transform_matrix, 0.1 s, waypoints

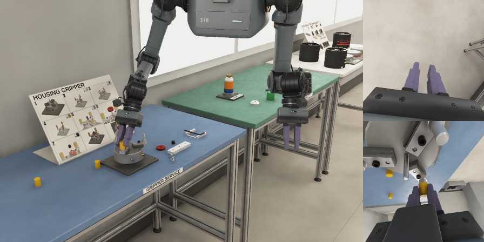R 439 -286 115, 56 -5 -82, 8 100 0, 20. L 428 331 189, 42 9 -90, 22 -98 0, 22. Base. Camera 1638 402 727, -87 -33 -36, -35 94 -1
right matrix: -0.822 0.081 0.564 0.439 0.066 0.997 -0.046 -0.286 -0.566 -0.001 -0.825 0.115; gripper: 0.020
left matrix: 0.881 0.217 0.420 0.428 0.195 -0.976 0.095 0.331 0.431 -0.001 -0.903 0.189; gripper: 0.022
base: 0.000 0.000 0.000

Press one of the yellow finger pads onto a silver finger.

right matrix: -0.823 0.085 0.561 0.438 0.069 0.996 -0.050 -0.285 -0.563 -0.002 -0.826 0.108; gripper: 0.000
left matrix: 0.885 0.210 0.416 0.427 0.189 -0.978 0.093 0.330 0.426 -0.003 -0.905 0.188
